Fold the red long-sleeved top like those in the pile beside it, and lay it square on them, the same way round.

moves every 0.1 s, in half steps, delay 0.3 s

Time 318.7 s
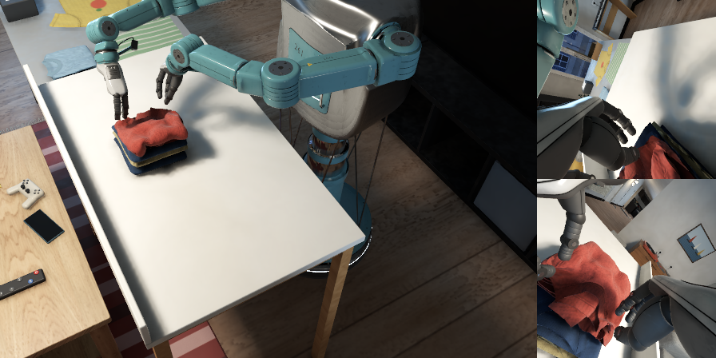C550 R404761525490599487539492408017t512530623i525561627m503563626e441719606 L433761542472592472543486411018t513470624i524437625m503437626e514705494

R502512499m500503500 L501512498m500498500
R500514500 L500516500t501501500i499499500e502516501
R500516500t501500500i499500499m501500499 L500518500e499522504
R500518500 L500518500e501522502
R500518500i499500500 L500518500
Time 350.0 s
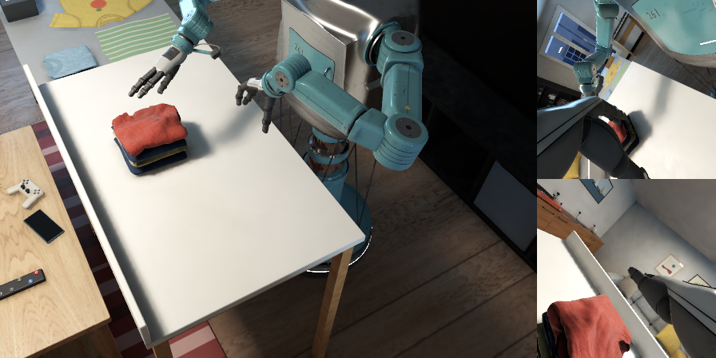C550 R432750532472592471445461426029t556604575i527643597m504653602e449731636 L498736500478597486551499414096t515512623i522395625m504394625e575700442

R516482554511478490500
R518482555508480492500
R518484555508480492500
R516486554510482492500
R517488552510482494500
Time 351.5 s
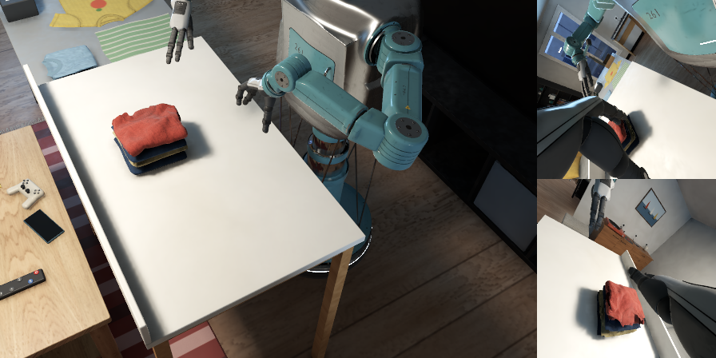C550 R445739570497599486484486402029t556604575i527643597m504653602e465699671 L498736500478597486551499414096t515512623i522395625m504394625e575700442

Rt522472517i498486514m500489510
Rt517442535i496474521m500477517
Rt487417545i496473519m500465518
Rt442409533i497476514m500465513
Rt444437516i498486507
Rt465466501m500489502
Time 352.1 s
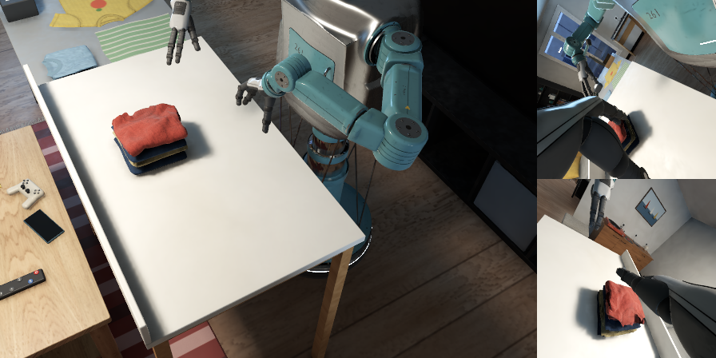C550 R445739570497599486483486402036t570590584i525635606m504647608e464699670 L498736500478597486551499414096t515512623i522395625m504394625e575700442

Rt490486497m500496501
Rt494494498
hold
hold
hold
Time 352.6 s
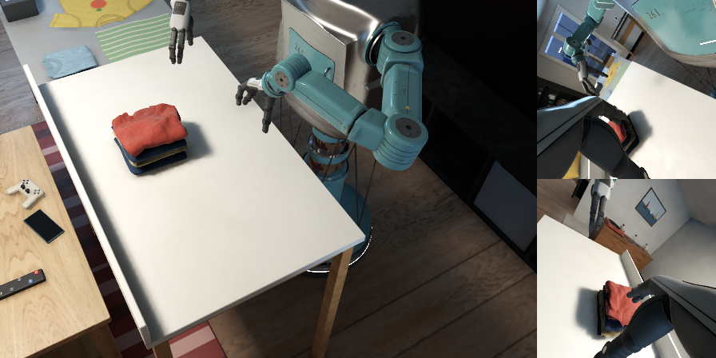C550 R445739570497599486483486402096t521490624i521606624m504607625e464699670 L498736500478597486551499414096t515512623i522395625m504394625e575700442

hold
hold
hold
hold
hold
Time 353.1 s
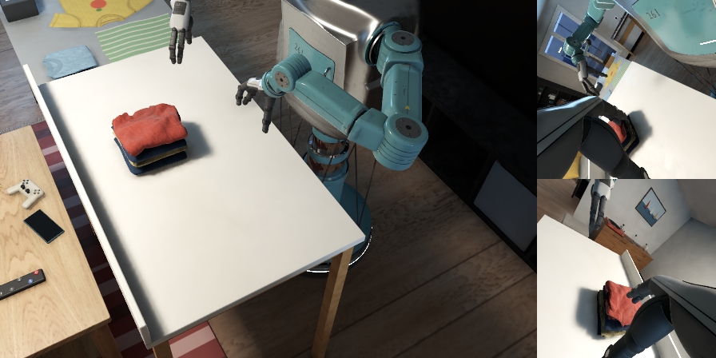C550 R445739570497599486483486402096t516487623i521606624m504606625e464699670 L498736500478597486551499414096t515512623i522395625m504394625e575700442

hold
hold
hold
hold
hold
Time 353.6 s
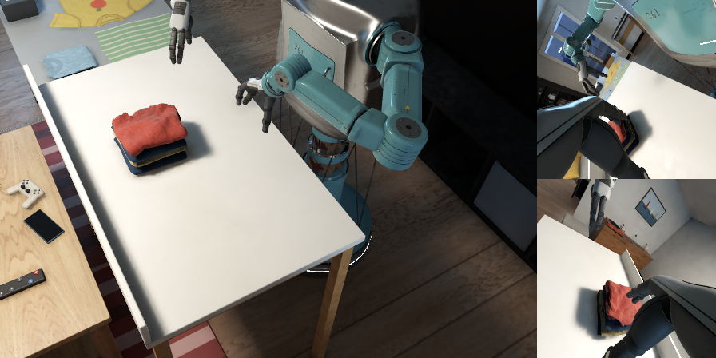C550 R445739570497599486483486402096t516488623i521606624m504606625e464699670 L498736500478597486551499414096t515512623i522395625m504394625e575700442

done
